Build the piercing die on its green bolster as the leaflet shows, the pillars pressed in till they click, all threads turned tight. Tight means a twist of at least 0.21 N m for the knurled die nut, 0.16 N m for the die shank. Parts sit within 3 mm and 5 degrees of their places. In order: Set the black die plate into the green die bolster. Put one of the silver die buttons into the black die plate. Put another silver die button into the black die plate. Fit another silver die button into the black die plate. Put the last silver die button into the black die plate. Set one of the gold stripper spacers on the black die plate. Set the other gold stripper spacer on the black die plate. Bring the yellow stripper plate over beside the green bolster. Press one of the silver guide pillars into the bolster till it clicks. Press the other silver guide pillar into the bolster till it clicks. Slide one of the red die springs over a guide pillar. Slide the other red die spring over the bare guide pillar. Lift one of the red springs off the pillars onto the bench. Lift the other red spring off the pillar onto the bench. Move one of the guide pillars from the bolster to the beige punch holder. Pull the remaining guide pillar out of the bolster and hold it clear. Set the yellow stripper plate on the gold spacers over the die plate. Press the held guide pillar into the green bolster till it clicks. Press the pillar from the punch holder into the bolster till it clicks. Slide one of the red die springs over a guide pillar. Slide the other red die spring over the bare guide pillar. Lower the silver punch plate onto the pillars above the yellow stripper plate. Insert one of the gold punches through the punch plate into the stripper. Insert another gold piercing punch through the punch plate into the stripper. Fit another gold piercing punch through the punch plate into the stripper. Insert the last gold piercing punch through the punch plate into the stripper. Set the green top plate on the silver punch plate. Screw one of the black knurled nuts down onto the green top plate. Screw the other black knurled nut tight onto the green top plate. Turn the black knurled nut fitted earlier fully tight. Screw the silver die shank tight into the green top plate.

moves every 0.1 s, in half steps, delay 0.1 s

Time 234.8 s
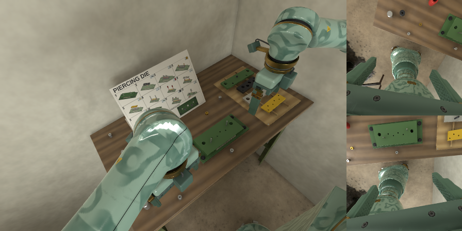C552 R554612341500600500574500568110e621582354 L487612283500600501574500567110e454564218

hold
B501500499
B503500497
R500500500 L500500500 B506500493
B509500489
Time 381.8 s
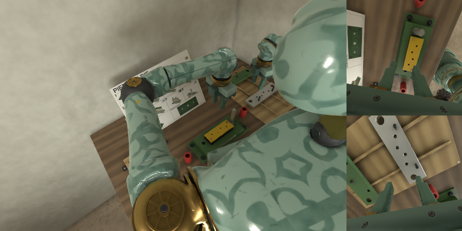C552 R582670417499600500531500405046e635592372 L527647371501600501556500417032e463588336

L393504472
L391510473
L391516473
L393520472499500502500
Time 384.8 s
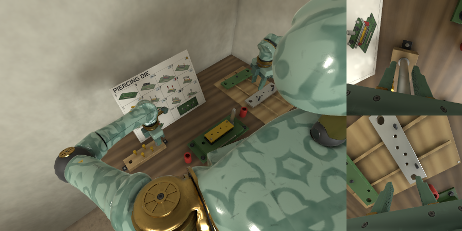C552 R582670417500600500531501405046e635592372 L457683355500600501557500418027e420608296

hold
hold
L501494498
L501476498
L504452499
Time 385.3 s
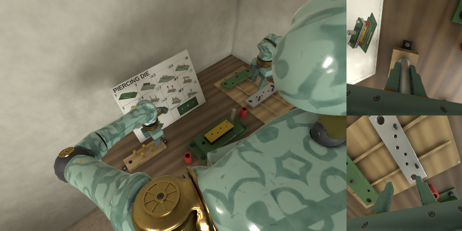C552 R582670417500600500531500405046e635592372 L457683355500600501557501418017e420608296

L518430498
L540420496
L567436496
L589462495
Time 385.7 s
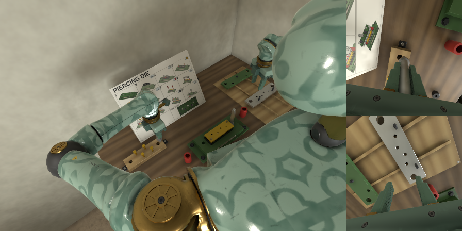C552 R582670417500600500531501405046e635592372 L461670354500600501557500418017e419601297

L599486494
L603498494
L603508494
L601514494
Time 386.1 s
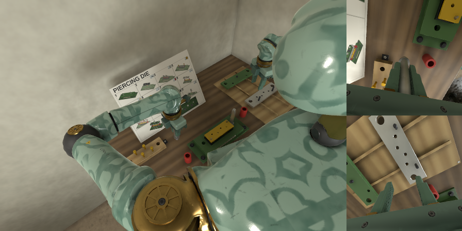C552 R582670417500600500531500405046e635592372 L484667353500600500557500418017e426600309

L599520494
L597522493
L581522493
L559516496
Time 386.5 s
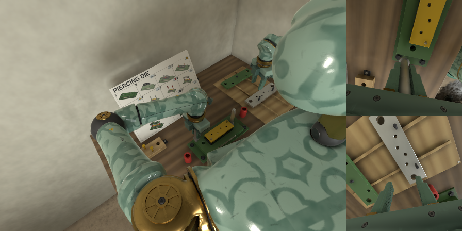C552 R582670417500600500531500405046e635592372 L505671352500600500557500418017e439604321

L532508496
L510500498
hold
hold
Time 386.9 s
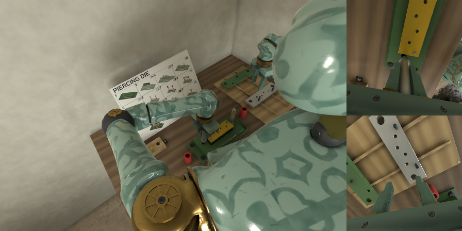C552 R582670417500600500531501405046e635592372 L511673351500600500557500418017e445606324

hold
hold
L500510500
L500520500
L502520500
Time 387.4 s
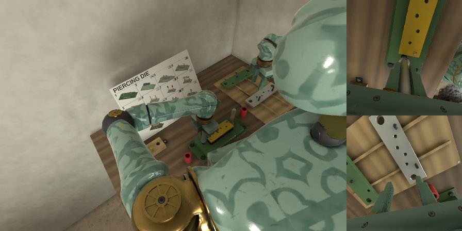C552 R582670417500600500531501405046e635592372 L511675352500600500557500418017e445606324

L502512500502502500500
L500510500
L500510498
hold
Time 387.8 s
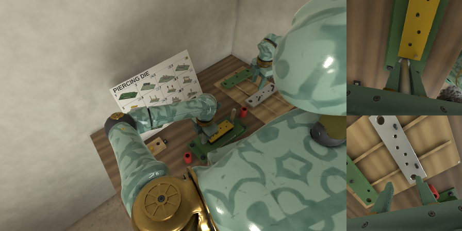C552 R582670417500600500531500405046e635592372 L511678352500600501557500417017e445609324

hold
hold
L500506500
L500516500
L501520498
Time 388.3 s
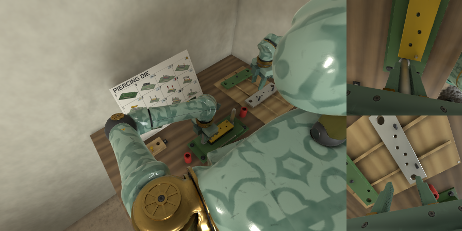C552 R582670417500600500531501405046e635592372 L511680352500600501557500418017e446610323

L501518498
L500520498
L500526498
hold
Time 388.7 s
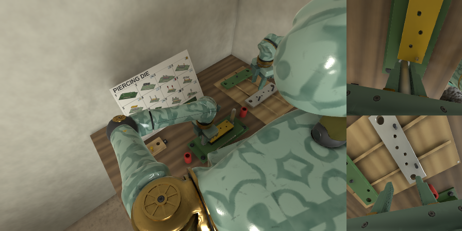C552 R582670416499600501531501405046e635592372 L511682352500600501557501418017e446612323

L500524498
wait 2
L500514498
L500504498
L502498500
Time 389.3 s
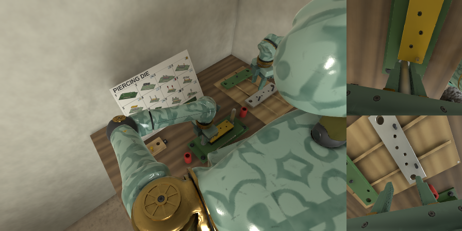C552 R582670416500600500531501405046e635592372 L511682352500600501557500418017e446612323

L502496500
hold
hold
R487494480 L502496500500500500511
R472492460
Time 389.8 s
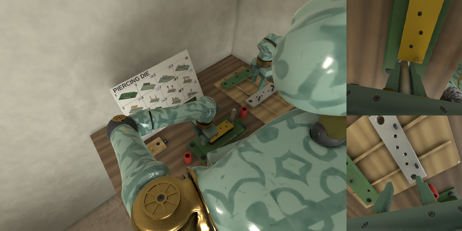C552 R582670417500600500531500405046e635592372 L511682352500600501557500418017e446612323

R458502438500498500500 L500496498
R449516426 L498494499e498504499
R444530421500496500500 L498472499
R447538426 L500446500
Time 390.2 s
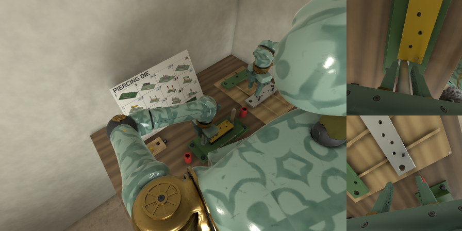C552 R574670405500600501532501405046e635593372 L511681352500600501557500418028e446612323

R460538444 L502420500
R474536461500498500500 L500404498
R487522480 L487396499
R496508493 L471404499
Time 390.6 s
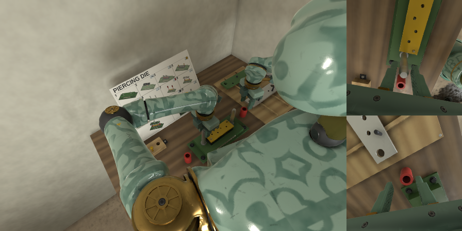C552 R565678394500600501533501406046e630598373 L511668352500600501557501418028e444601325

L441430496
L414462494
L402500493e433508436
L400526493e438528431
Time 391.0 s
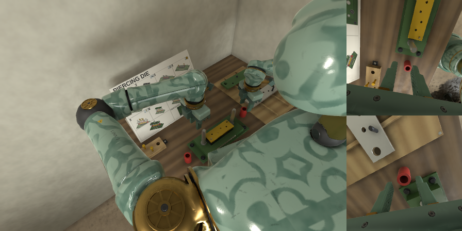C552 R564680392500600501534501406046e630599373 L500650351501600501557501418028e434589320

R500500500 L402542495
L408550493
L410554495
L416556494
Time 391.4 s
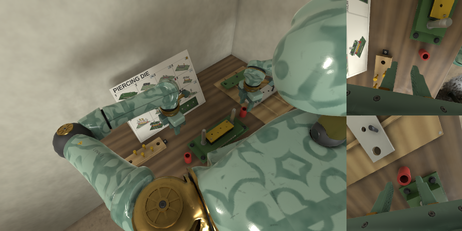C552 R564680392500600501534501406046e630599373 L479658350501600501556500417028e422596305

L431550496
L448538496
L473520498
hold
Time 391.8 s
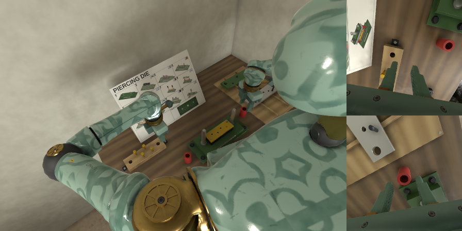C552 R564680392500600501534501406046e630599373 L463669350501600501557500417028e417601295

hold
hold
R500516500
R500532500498500500500
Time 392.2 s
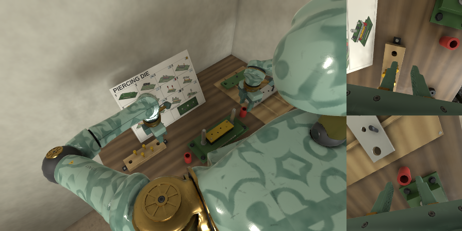C552 R564680392500600501534501406046e630599373 L462669350500600501557500418028e417602294

R500544498
R500546500
R500530500
R500510498502500500460
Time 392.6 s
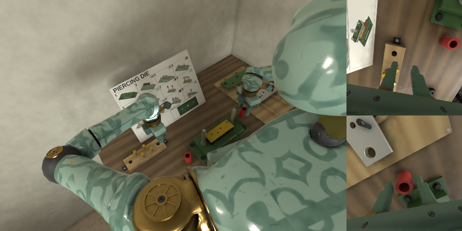C552 R564688392500600500534500406046e627603373 L462669350500600501557501418028e417602294

R500498500502500500460
R502496500500500500469
hold
R500494500
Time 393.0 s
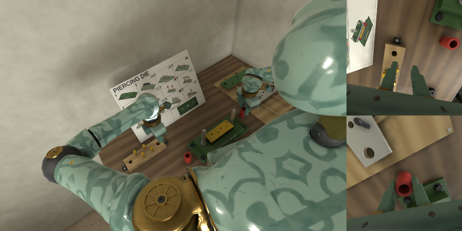C552 R564689392500600500534500406031e627604373 L462669350500600501557501418028e417602294

R498478499
R497456497
R491430490
R484410485
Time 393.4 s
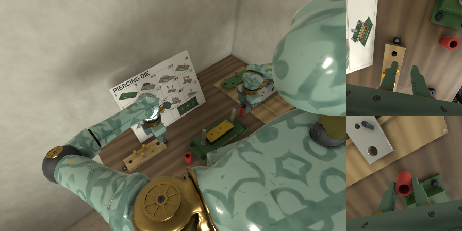C552 R564683392500600500534500406031e628601373 L462669350500600501557500418028e417602294

R476404479
R471406472
R465410465
R460416460
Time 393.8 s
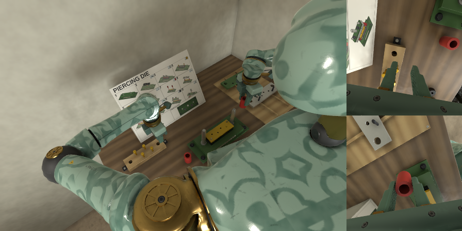C552 R558663387500600501534501406031e628592375 L462669350500600501557500418028e417602294

R452424456
R448438453
R458478463
R473514474
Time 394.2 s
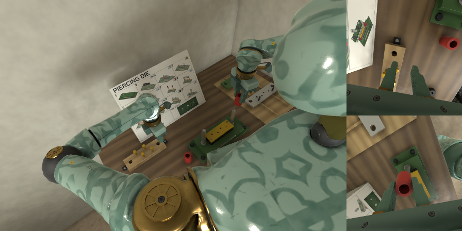C552 R548649378500600501534500406031e621585377 L462669350500600501557500418028e417602294

R487520489
R497508497
hold
hold
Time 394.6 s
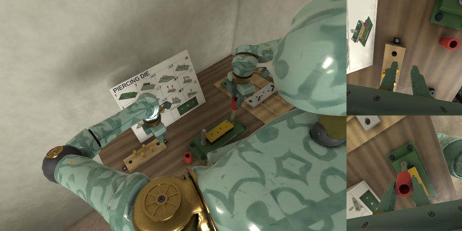C552 R546652375500600500534500406031e617586378 L462669350500600501557500418028e417602294

R500510498
R500522498500500502500
R500522500
R502518500
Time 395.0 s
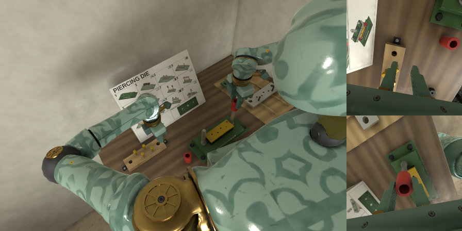C552 R546655375499600500534500406031e617588378 L462669350500600501557500418028e417602294

R502520500
R500528498
R500542498
R500556500
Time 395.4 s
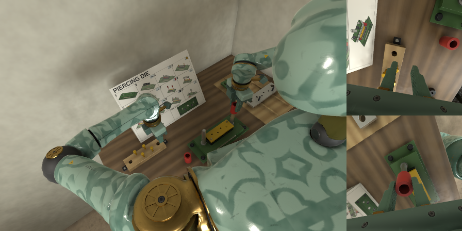C552 R546660375499600500534500406031e617591378 L462669350500600501557501418028e417602294

R500562500
R500564500
R500564500
R501560498
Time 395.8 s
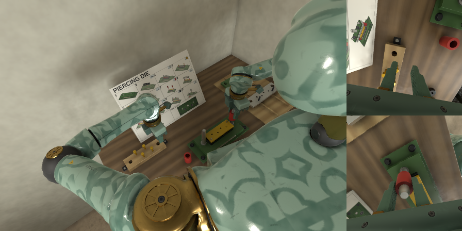C552 R545674375499600500534500406031e616598378 L462669350500600501557501418028e417602294

R500538498
R500518500
hold
hold
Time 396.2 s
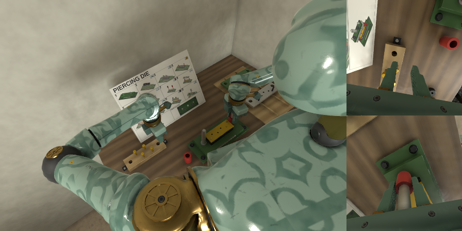C552 R545681375499600500534501406031e615603377 L462669350500600501557501418028e417602294

R502500500500500500511 L522494489
L548492476
R502498500 L572502464
R500494498 L586516457500500500518
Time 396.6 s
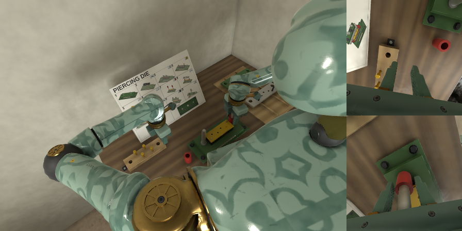C552 R546681375499600500534501406042e615603377 L469669346500600501557501418028e418602295

R500472500 L592528453
R502448500500498500500 L588536456
R507424504500496500500 L568538465
R513410511500492500500 L544538477
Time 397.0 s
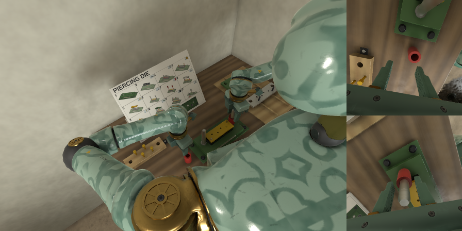C552 R546674375499600500535501406042e616600377 L488675337500600501557501418046e423607303

R526410524500492498500 L522524489
R542424537500492498500
R557446550498492500500
R568470560498492500530
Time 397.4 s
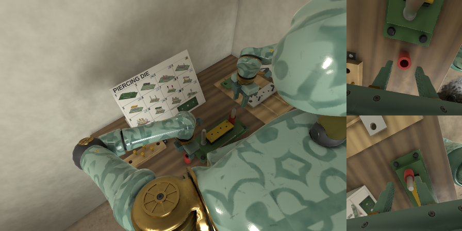C552 R553656382499600501541501409042e623588377 L492680335500600501557501418046e427611305

R573494565500492500500
R573512565502492500500
R573526565501492498500
R570534561500492498500
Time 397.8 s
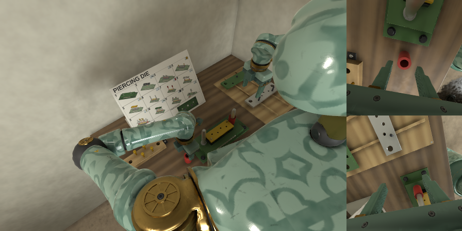C552 R568656395499600500546501411072e635585372 L492680335500600501557500418046e427611305

R568542560500492500500
R566550558502492500500
R563554555502492500500
R558560552502492500500
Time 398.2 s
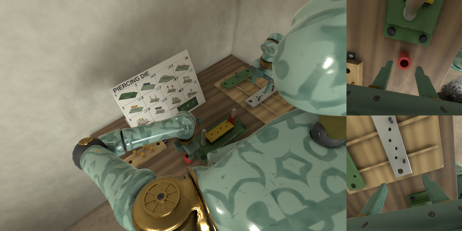C552 R583666408499600500551500414072e640588369 L492679335500600501557500418046e427611305

R555566548502492500500
R548570544502492500500
R534564531502492500500
R518550516
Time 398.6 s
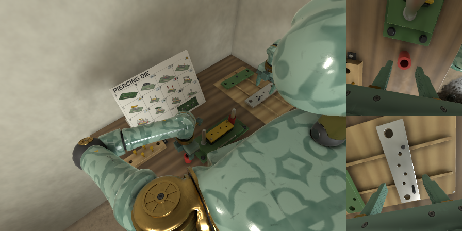C552 R594680418499600500556500417072e639595369 L492680335500600501557500418046e427611305

R506528507500498500500
hold
hold
R500498498502500500500
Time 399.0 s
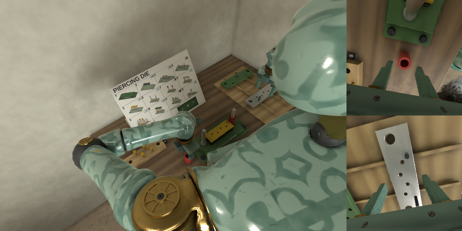C552 R595685420499600500558500418072e637598370 L492680335500600501557500418046e427611305

hold
hold
L501516498
L501532498
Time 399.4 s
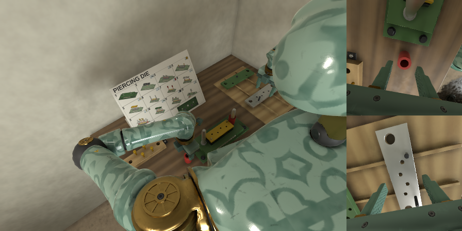C552 R595685420499600500558501418072e638598369 L492680335500600501557501418046e427611305

R500500500 L500544500
L500546500
L500530498
L501508498500500500460
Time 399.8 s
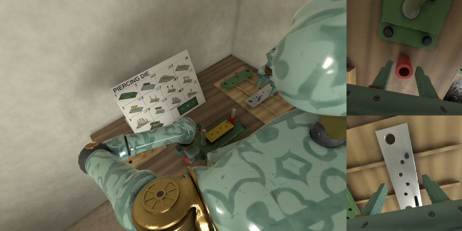C552 R595685420499600500558501418072e637598370 L492689335500600500557500418046e428617304

L502498500500500500460
L500498500500500500462
L500498500
L500494500
L502478500
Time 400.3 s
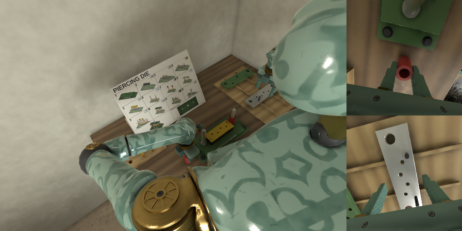C552 R595685420499600500558501418072e637598370 L492689335500600500557500418029e429617304

L502456501
L508428508
L516410515
L526406521
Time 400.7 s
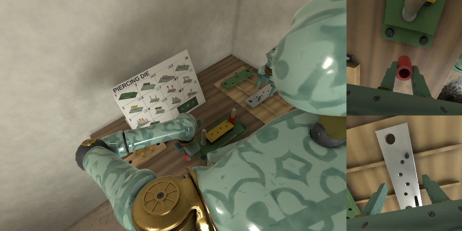C552 R595685420499600500558501418072e637598370 L493680336500600501557500418029e428612306

L533406527
L539410532
L542416537e535444549
L550424544e545450551
